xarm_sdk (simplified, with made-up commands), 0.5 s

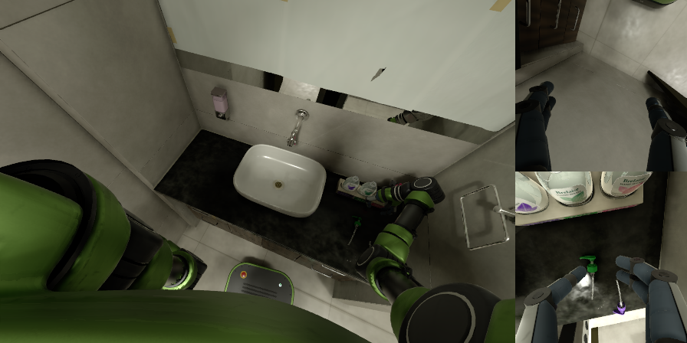R 530 -435 137, -2 -9 -100, -23 -97 9, 42, tips 0 -30 145, 12 29 146, -12 29 147. L 134 593 122, 7 19 -98, -98 -19 -10, 126, tips 0 75 145, 12 -74 147, -12 -74 146. Base. Camera 100 16 955, 51 13 -85, 24 -97 0
right.set_servo_cartesian([529.9, -435.4, 136.6, 174.9, 0.0, -13.4])
right.set_gripper_position(282)
right.move_thumb(0.0, -29.8, 145.3)
right.move_index(11.5, 29.1, 146.5)
right.move_middle(-11.5, 29.2, 146.9)
left.set_servo_cartesian([133.7, 592.7, 122.2, -173.9, 10.0, -77.7])
left.set_gripper_position(850)
left.move_thumb(0.0, 75.2, 145.4)
left.move_index(11.5, -74.2, 146.5)
left.move_middle(-11.5, -73.7, 146.5)
base.move(0.0, 0.0, 0.0)

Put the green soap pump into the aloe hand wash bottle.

right.set_servo_cartesian([487.5, -402.5, 64.1, 179.9, 3.7, -18.9])
right.move_thumb(0.0, -30.1, 145.3)
right.move_index(11.5, 28.6, 146.7)
right.move_middle(-11.5, 30.2, 146.8)
left.set_servo_cartesian([133.7, 592.8, 122.2, -174.0, 9.9, -77.7])
left.move_index(11.5, -74.5, 146.9)
left.move_middle(-11.5, -74.6, 146.5)
base.move(0.0, 0.1, 0.0)
